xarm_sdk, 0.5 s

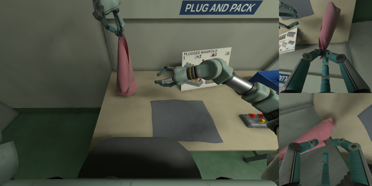R 525 -112 241, 34 77 -54, -84 -1 -54, 44, tips 0 -30 146, 26 15 147, -26 15 146. L 591 91 458, 30 -19 -94, -32 90 -28, 0, tips 0 3 148, 8 -7 148, -7 -4 148. Base. Head 0 48. Camera 105 -1 602, 67 0 -75, 0 -100 0
right.set_servo_cartesian([524.7, -112.0, 241.0, -134.9, 40.2, -56.5])
right.set_gripper_position(265)
right.move_thumb(0.0, -30.1, 146.1)
right.move_index(26.0, 15.1, 146.5)
right.move_middle(-26.2, 15.3, 146.2)
left.set_servo_cartesian([591.5, 91.4, 458.2, -163.2, 12.2, -156.9])
left.set_gripper_position(0)
left.move_thumb(0.0, 3.3, 148.1)
left.move_index(8.2, -6.7, 148.4)
left.move_middle(-6.8, -4.2, 148.3)
base.move(0.0, 0.0, 0.0)
head.move(0.0, 48.0)

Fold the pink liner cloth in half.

right.set_servo_cartesian([538.7, -78.9, 195.8, -131.0, 34.2, -53.5])
right.set_gripper_position(266)
right.move_thumb(0.0, -29.4, 146.0)
right.move_index(26.2, 14.8, 146.7)
right.move_middle(-25.8, 15.0, 146.3)
left.set_servo_cartesian([604.5, 104.1, 458.7, -164.4, 5.7, -134.6])
left.set_gripper_position(76)
left.move_thumb(0.0, -13.6, 138.0)
left.move_index(-12.2, 7.4, 134.7)
left.move_middle(13.5, 7.7, 134.2)
base.move(-0.1, 0.0, 0.0)
